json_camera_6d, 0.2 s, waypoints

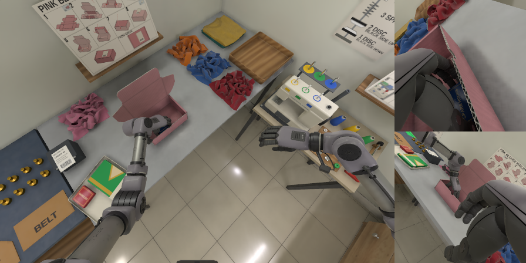R 282 57 622, -29 25 92, -90 -39 -18, 47, tips 15 16 125, 23 78 125, 5 78 125, -14 78 122, -35 78 109. L -188 -10 900, 4 33 94, -74 64 -20, 64, tips 15 -5 124, 24 -83 125, 5 -84 125, -14 -84 121, -35 -79 109. Base. Head 0 69. Camera 1654, 0 -36 -93
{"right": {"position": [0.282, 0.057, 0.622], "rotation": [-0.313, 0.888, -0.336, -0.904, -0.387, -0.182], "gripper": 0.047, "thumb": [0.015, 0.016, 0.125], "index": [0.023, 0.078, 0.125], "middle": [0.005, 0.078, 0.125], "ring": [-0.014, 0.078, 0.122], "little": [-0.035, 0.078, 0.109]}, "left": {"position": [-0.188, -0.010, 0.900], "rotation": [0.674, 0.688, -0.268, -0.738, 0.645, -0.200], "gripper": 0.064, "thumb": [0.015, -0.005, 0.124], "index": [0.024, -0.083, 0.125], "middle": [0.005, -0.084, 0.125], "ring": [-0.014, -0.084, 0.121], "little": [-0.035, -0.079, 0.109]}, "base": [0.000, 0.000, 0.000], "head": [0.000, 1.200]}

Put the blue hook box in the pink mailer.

{"right": {"position": [0.282, 0.057, 0.622], "rotation": [-0.313, 0.888, -0.336, -0.904, -0.387, -0.182], "gripper": 0.046, "thumb": [0.015, 0.016, 0.125], "index": [0.024, 0.078, 0.125], "middle": [0.005, 0.078, 0.126], "ring": [-0.014, 0.078, 0.122], "little": [-0.034, 0.078, 0.109]}, "left": {"position": [-0.189, -0.009, 0.903], "rotation": [0.679, 0.684, -0.267, -0.733, 0.649, -0.201], "gripper": 0.050, "thumb": [0.014, -0.008, 0.124], "index": [0.024, -0.082, 0.125], "middle": [0.005, -0.084, 0.125], "ring": [-0.014, -0.084, 0.121], "little": [-0.035, -0.079, 0.109]}, "base": [0.000, 0.000, 0.000], "head": [-0.002, 1.200]}
